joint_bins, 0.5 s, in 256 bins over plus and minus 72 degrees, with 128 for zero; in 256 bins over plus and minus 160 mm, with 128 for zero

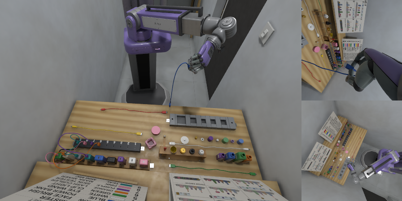R joints -42 104 86 -64 -105 15, 540 199 401, -14 -80 -59, 98 -18 0, 0, tips 18 36 104, 19 60 104, 7 32 70, -8 29 64, -17 31 56. Torso joints 692. Base. Camera 1032 -8 891, -55 4 -83, 9 100 -2

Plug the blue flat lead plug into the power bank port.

133 128 120 129 132 125 0 128 128 128 128 128 128 128 128 128 128 128 128 128 128 128 128 128 128 128
